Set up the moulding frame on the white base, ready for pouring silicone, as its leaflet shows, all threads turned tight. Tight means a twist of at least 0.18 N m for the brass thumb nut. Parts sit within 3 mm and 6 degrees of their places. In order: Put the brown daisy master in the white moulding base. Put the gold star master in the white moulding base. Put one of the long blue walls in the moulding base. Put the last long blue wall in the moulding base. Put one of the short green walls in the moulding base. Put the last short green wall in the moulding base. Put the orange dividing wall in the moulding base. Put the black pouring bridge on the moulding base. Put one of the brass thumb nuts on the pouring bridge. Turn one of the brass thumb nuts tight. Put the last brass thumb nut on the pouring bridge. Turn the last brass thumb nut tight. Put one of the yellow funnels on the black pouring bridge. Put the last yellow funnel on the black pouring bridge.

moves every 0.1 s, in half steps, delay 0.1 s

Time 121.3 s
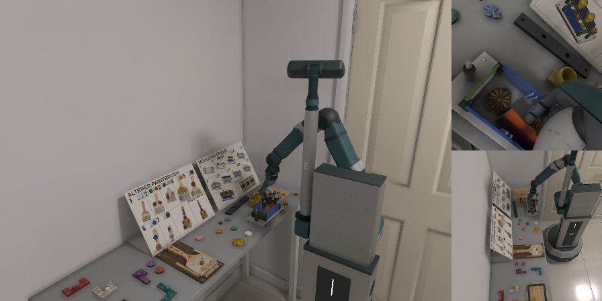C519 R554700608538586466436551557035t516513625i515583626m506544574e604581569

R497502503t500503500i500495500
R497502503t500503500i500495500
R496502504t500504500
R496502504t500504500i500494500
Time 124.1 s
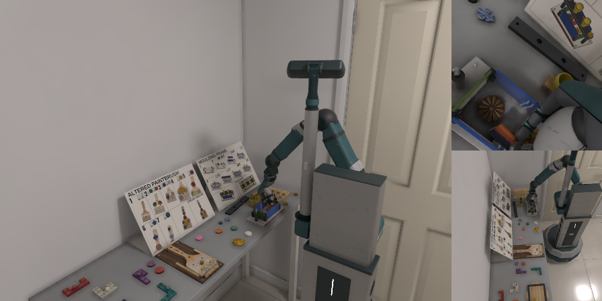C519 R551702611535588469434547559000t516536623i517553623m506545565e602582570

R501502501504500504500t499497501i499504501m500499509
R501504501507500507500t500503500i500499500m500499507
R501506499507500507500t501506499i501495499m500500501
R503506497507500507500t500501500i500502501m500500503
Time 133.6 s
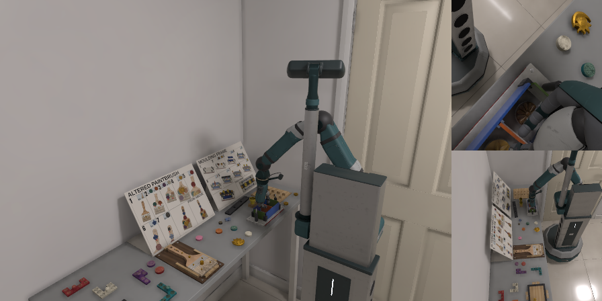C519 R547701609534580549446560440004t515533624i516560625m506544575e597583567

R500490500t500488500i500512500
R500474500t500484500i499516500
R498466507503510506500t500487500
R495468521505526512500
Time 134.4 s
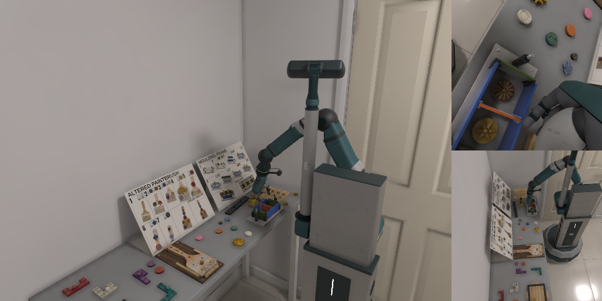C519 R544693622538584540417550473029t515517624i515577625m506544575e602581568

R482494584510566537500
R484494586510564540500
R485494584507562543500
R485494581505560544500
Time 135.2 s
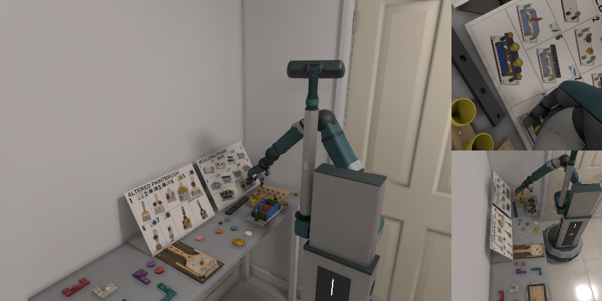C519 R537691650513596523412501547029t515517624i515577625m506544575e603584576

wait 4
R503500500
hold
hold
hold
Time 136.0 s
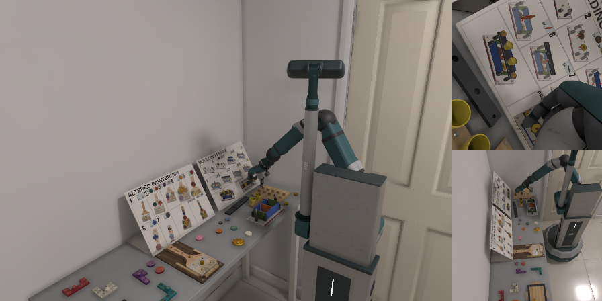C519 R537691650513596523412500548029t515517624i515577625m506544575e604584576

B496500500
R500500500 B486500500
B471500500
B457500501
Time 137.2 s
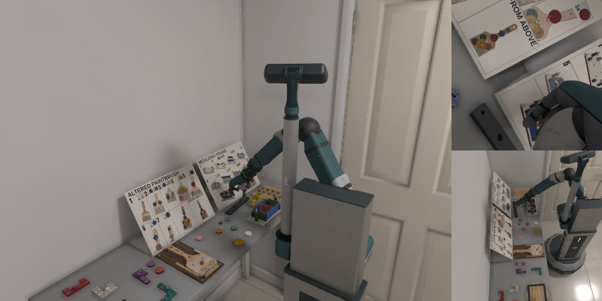C519 R510691615513596524412500547029t515517624i515577625m506544575e577584542

hold
hold
hold
hold
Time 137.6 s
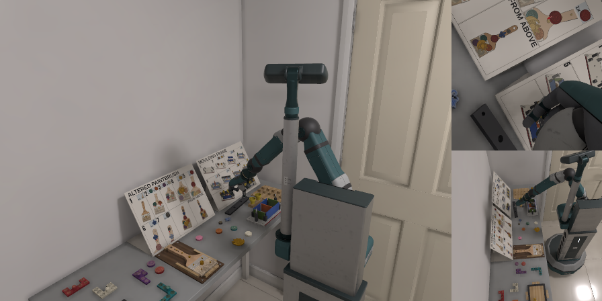C519 R510691616513596524412500547029t515517624i515577625m506544575e577584542

hold
R501508516500502500500
R499520534500504500500
R499536558500508500500
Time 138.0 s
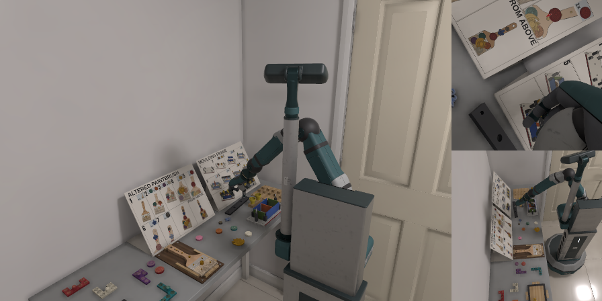C519 R510693619513596523413500549029t515517624i515577625m506544575e575585545

R500544574500510500500
R501542569500508500500
R502536555501506501500
R501532534
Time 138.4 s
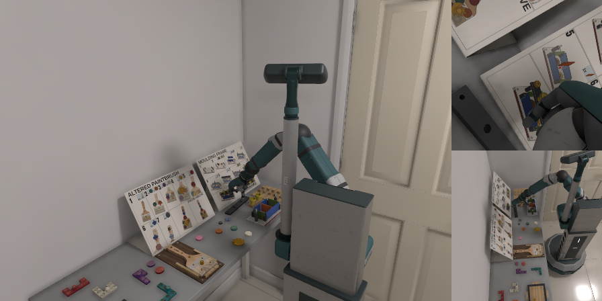C519 R510702633515596522416501554029t515517624i515577625m506544575e571594555

R502530514
R501520504
hold
R501498499500500500500
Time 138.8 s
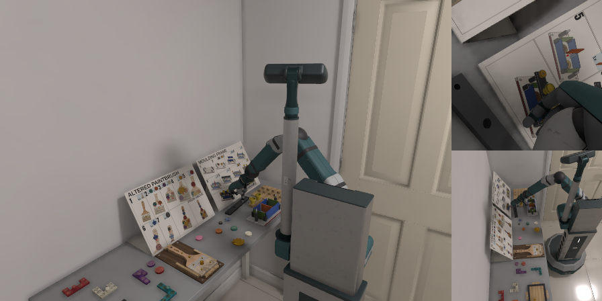C519 R510706635515596522416500554029t515517624i515577625m506544575e569597558

R501498499
R500502500
R500510500
R500518497
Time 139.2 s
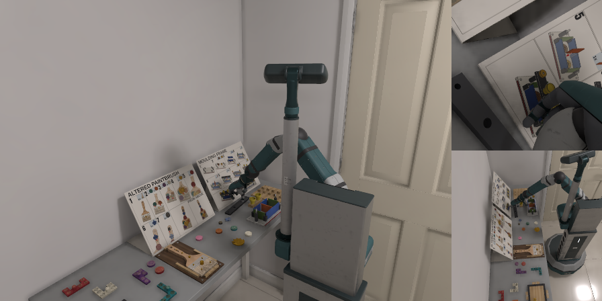C519 R510707635515596522416500554029t515517624i515577625m506544575e569597558

R500524497
R500526500
R500522500
R500518500t500506500i500495500
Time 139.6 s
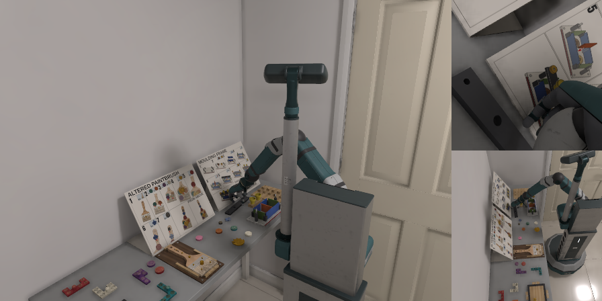C519 R510712635515596522416500554029t515517624i515577625m506544575e568600560

R500512500
R500506500t500505500i500495500
Rt500504500i500495500
Rt500504500i500495500
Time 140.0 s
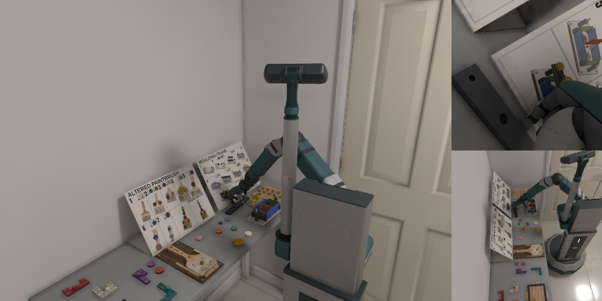C519 R510714635515596522416500554020t515523624i515571625m506544575e567601561

Rt500504500i500495500
Rt500501500i500498500
R501498499t501505499i501494499m500500498
R503482497t501509498i501491498m500500497
R504460496m500500497
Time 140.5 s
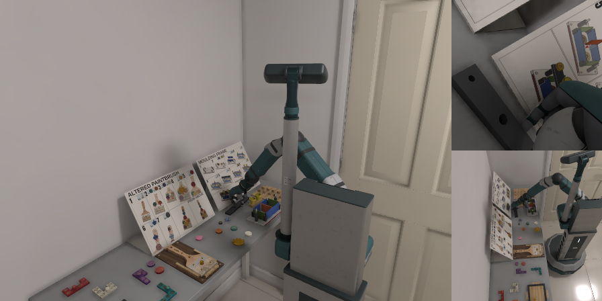C519 R510712635515596522416500554017t515524625i515569626m506544573e568600560

R518438487t500507498i500492498m500500497
R532424476500502500500t500506499i501493499m500500497
R551428464t500507499m500500497
R569440453500504500500t500509498i501492498m500500497
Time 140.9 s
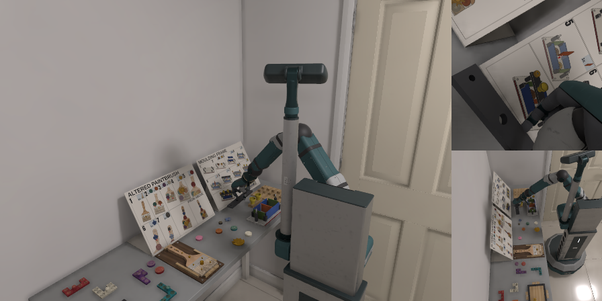C519 R517698630515596523417500555017t515524624i516569626m506544569e575589551

R585456444499506499500i501491498m500500497
R595468438500506497500t501510498i501490498m500500497
R598474438500508497500m500500497
R593476442499508499500m500500497
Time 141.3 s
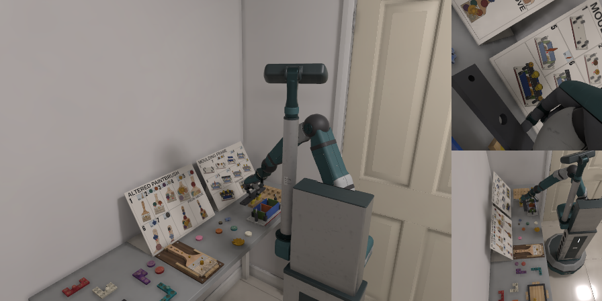C519 R536690617516596523419500559017t515525624i515569626m506544565e588578538

R571482456499506499500m500501498
R548492472499504499500
R525510488499502499500
R509524498
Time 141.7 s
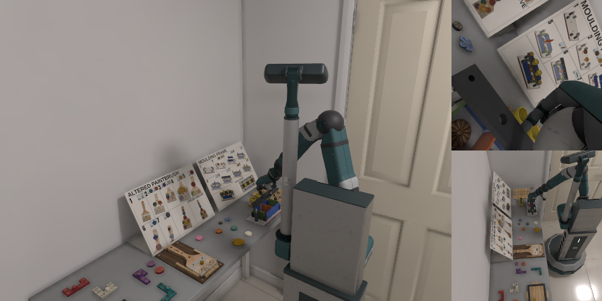C519 R546689610518596522421500562017t515525624i515569626m506545563e594574530

R503518503
R501506501
hold
hold
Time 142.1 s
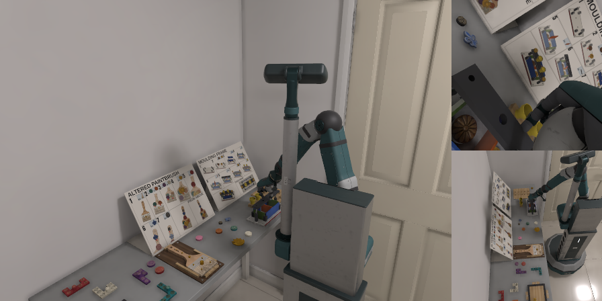C519 R547691610518596522421501562017t515525624i515569626m506545563e593575532

R501506499
R501510499
R501512499
R500512500
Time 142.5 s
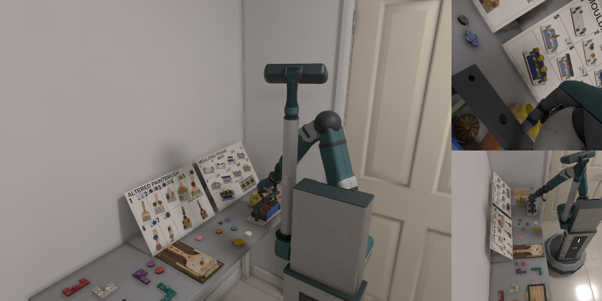C519 R547693610518596522421501562017t515525624i515569626m506545563e593575533

R500514500
R500516500
R501516499
R500516500
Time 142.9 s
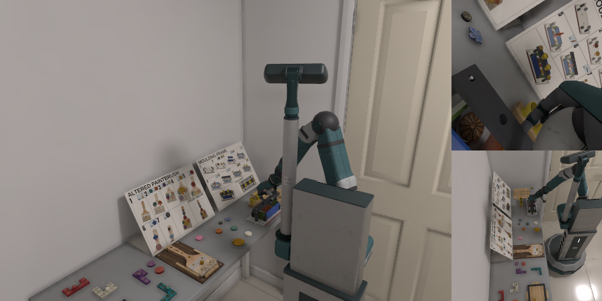C519 R547696610518596522421501562017t515525624i515569626m506545563e591576535

R500516500
R500514500
R501510499
R500508500
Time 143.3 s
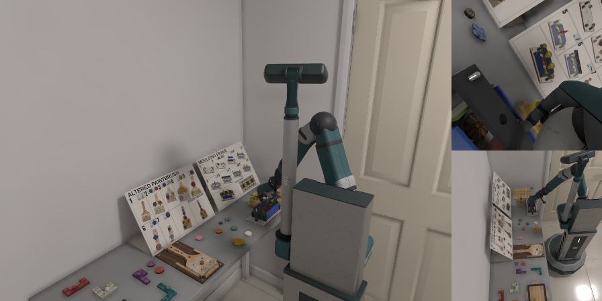C519 R547699610518596522421501562017t515525624i515569626m506545563e590577538

R500504500
hold
R500502500500500500500
hold
Rt500507498i501493498
Rt500503500i500498500
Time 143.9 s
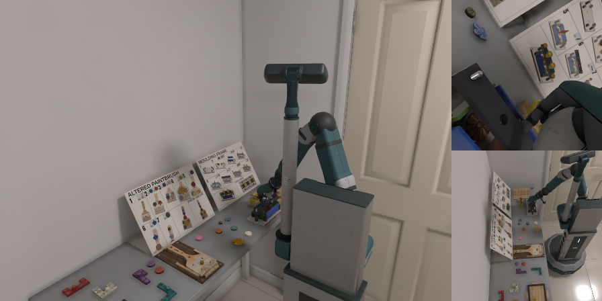C519 R547700610518596522421500562018t515524624i515569625m506545563e590578538

Rt500499500i500501500
R501502499t500497500i500503500
Rt500495500i500505500
Rt500493500i500508500m500499505
Rt500493500i500508500m500498507
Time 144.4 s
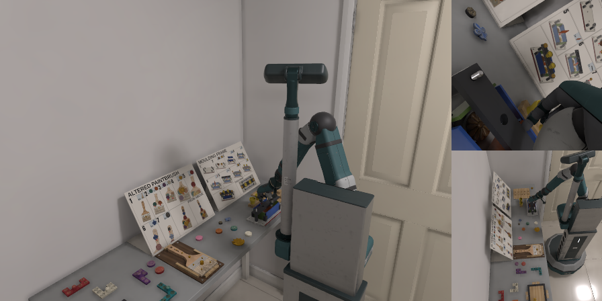C519 R547700610518596522421500562025t515519624i515573625m506544564e590578538

Rt501494500i501507500m500499507
Rm500500506
Rt501500500
R501500501t500504500i500498500m500500503
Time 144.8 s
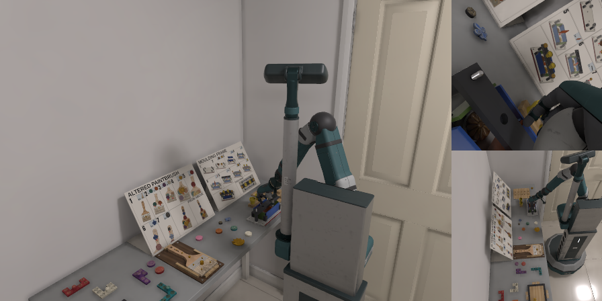C519 R547700610518596522421500562031t515515624i516579625m506543573e590578538

R501484501t500505500i500496500m500500501
R507468505t500509499i500492499m500500497
R525454518501504499500t500510499i500491499
R544452536503510497500t500509499i500492499m500500497
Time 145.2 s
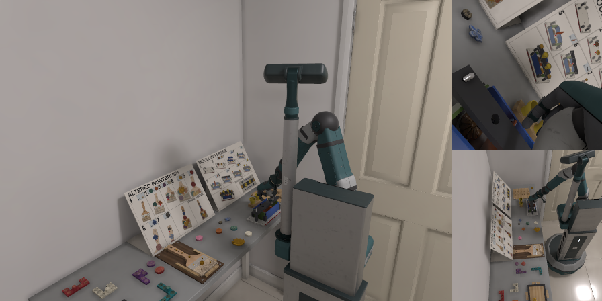C519 R548695610518596522422500562021t515522624i516573625m506543572e591576535

R564462552504514496500t500496501i500503501m500500503
R581478564504516496500m500500502
R586504570506516495500m500500502
R583530567506516495500t500497500m500500502
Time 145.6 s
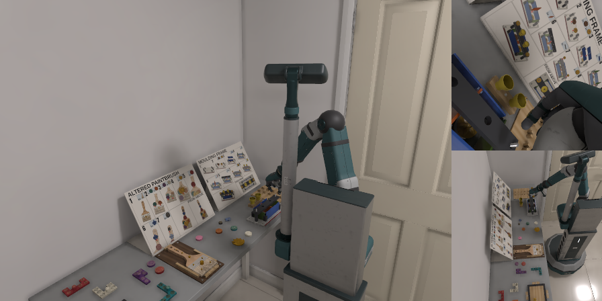C519 R564689624524594523430500571023t515521625i516574626m506543573e597576536

R573556556504512496500
R556572544504510496500
R537568526
R519552512501502499500
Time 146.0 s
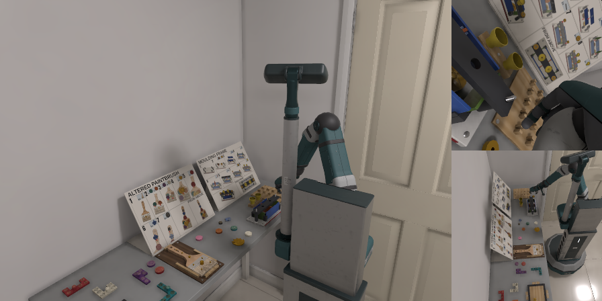C519 R575702633528593523435500576024t515519624i516574626m506543575e596582549

R508528503
hold
hold
hold
R501512501
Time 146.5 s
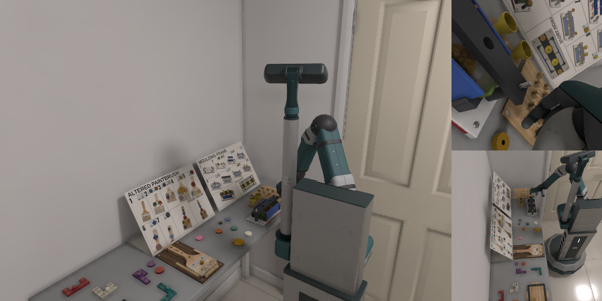C519 R576706634528593524435500576024t515519624i516574626m506543575e596583552

R504522502500502500500
R504528502
R501526501
R500522500
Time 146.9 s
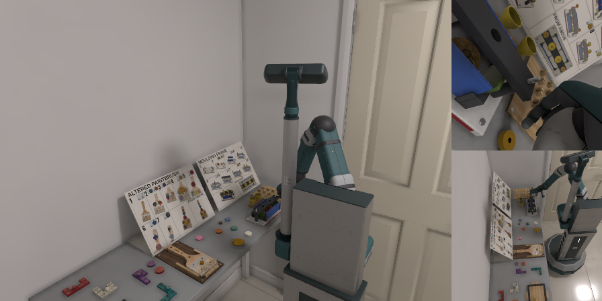C519 R577710634528593523436500577024t515519624i516574626m506543575e595586556

R500518500t500506500i500494500
R500512500
R500506500t500506500i500494500
Rt500505500i500494500
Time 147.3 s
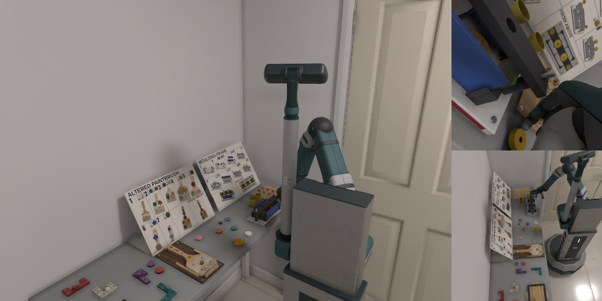C519 R577714634528593523436500577017t515524625i516569626m506543575e595588558

Rt500504500i500494500
Rt500504500i500493500
Rt500500499i500497500
R500498500t500504499i500494498m500500499
